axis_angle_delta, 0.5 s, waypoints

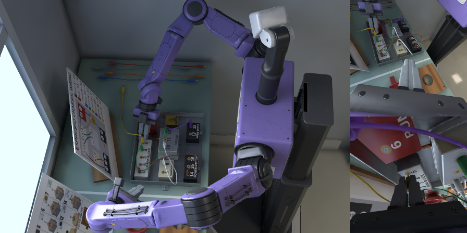R 489 -15 73, 10 53 -84, -98 17 0, 9. L 427 292 238, -35 -74 -57, -91 42 0, 0. Base. Camera 164 906 1624, 11 -55 -83, -99 -15 -3

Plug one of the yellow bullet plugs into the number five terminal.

right position: 0.0 0.0 -1.7; rotation: -0.74 0.67 -0.04 0.2; gripper: 0.0
left position: 0.0 0.0 0.0; gripper: 0.0
base: 0.0 0.0 0.0
